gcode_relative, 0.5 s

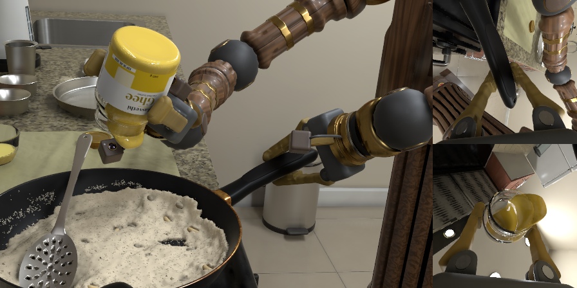R 717 -202 241, 82 33 47, -14 91 -40, 73. L 457 -159 88, -9 -82 -57, -4 -57 82, 18. Camera 1146 225 415, -76 -55 -36, -61 79 7

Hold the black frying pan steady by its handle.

T1 G91 G1 X0.2 Y-1.1 Z0.7 A7.9 B2.9 C5.2 S63.7
T2 G91 G1 X0.0 Y0.0 Z0.0 A0.0 B0.0 C0.0 S0.0
